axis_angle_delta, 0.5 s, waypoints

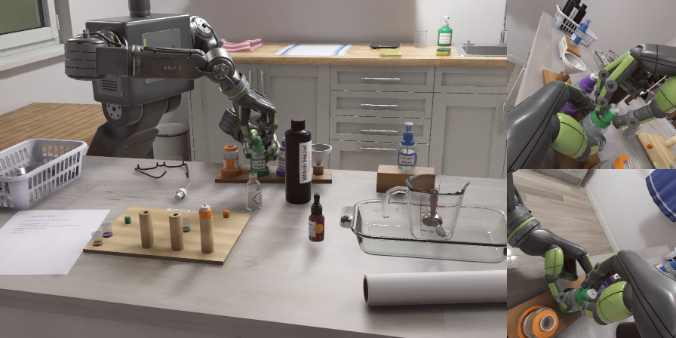R 525 -133 103, -1 0 -100, 44 90 0, 17, tips 15 29 125, 24 59 126, 6 63 126, -10 40 66, -21 39 60. L 526 -131 62, 40 -88 -25, -91 -42 0, 32, tips 15 -23 124, 23 -70 125, 7 -71 125, -10 -42 56, -22 -42 51. Base. Camera 1337 -1301 512, -55 77 -32, 82 57 -3

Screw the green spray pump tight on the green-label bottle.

right position: 0.0 0.0 0.0; rotation: -0.01 0.00 -1.00 40.6; gripper: 0.0; thumb: 0.3 2.0 -0.7; index: -0.2 -0.9 -0.4; middle: -0.1 -1.3 -0.5; ring: 0.0 0.0 -0.5; little: 0.1 0.1 -0.5
left position: 0.0 0.0 0.0; gripper: 1.7; thumb: 0.2 -2.2 -0.6; index: -0.1 1.1 -0.3; middle: 0.0 1.1 -0.4; ring: 0.0 0.0 0.0; little: 0.1 0.1 0.0
base: 0.0 0.0 0.0
